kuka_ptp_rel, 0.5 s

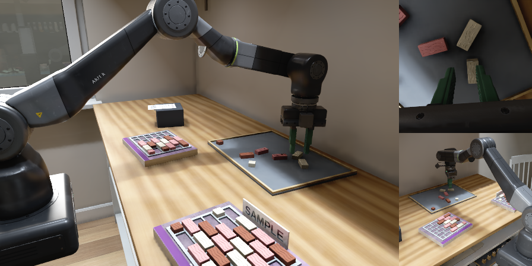R joints 5 67 36 0 77 -65, 770 -123 52, -1 0 -100, 87 -50 -1, 28. Torso joints 394. Base. Camera 191 -702 370, 40 86 -32, 90 -43 -2

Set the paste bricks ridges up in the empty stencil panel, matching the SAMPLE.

PTP_REL {A1 0.43, A2 1.94, A3 -2.85, A4 -0.24, A5 0.91, A6 0.29}
